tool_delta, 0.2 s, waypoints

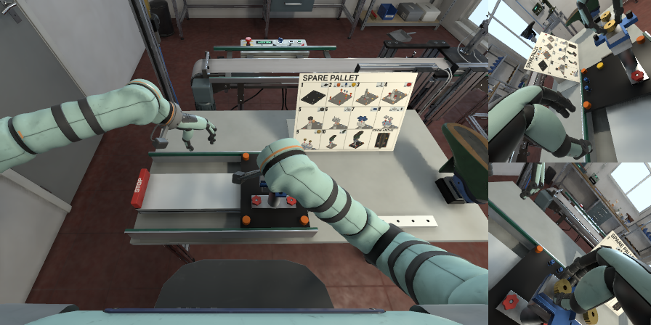R 63 465 291, 0 100 1, 10 -1 99, 17, tips 13 24 105, 20 53 106, 5 53 106. L -120 468 386, 0 100 0, -87 0 -50, 46, tips 13 -10 105, 20 -68 106, 5 -69 105. Base. Head 0 54. Camera 718, 0 82 57, 100 0 0

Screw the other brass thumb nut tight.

R500500500500500485501t500499500i500502500m500501500 L500500500500500500501t500500500i500500500m500500500 B500500500
